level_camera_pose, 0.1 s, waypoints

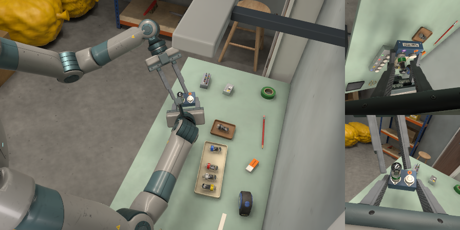R 93 978 910, 7 42 91, 98 -18 1, 69. L 63 938 915, 45 67 -59, 89 -27 37, 40. Camera 1942, 3 76 65, 100 -4 0
R523744478507542591598482501069 L516734479545567441589473537040

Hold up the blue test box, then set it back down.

R523744478506541591598482501059 L513730482545568442589473537040
